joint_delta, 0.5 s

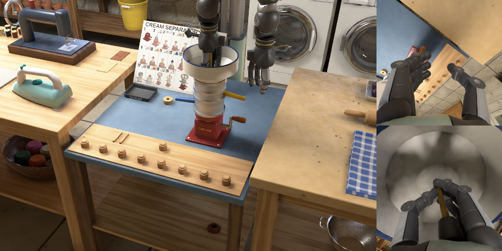R joints 104 -13 -116 80 -62 25 10, 441 135 304, -12 1 -99, -99 9 12, 4, tips 0 -11 144, 23 -2 144, 0 11 147, -23 0 144. L joints 110 53 -127 106 -67 6 -9, 493 333 296, -1 0 -100, 86 51 -1, 34, tips 0 26 145, 23 -25 147, 0 -25 147, -23 -25 147. Torso joints 868. Base. Camera 1735 573 1010, -76 -31 -58, -37 93 -1

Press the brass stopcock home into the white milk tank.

R487495490490505496496496t500511495i500499500m500490497r500500500 L500499500496500503497499t500500500i500500500m500500500r500500499 T499 B500500500
